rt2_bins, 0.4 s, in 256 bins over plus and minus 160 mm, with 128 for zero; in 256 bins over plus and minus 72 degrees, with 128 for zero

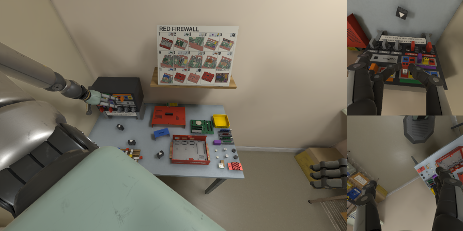R 384 -270 1329, 0 0 -100, 0 100 0, 126, tips 0 -75 145, 23 74 147, 0 74 147, -23 74 147. L 344 710 1114, 47 23 -85, -49 87 -4, 10, tips 0 15 145, 23 -78 145, 0 -13 147, -23 -79 145. Base. Camera 117 45 1656, 53 36 -76, 56 -83 0

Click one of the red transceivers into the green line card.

0 128 128 128 128 128 128 0 128 128 128 128 128 128 128 128 128 128 128 128 133 131 128 128 128 128 255 128 128 128 128 128 128 128 128 128 128 128 128 128 128 128
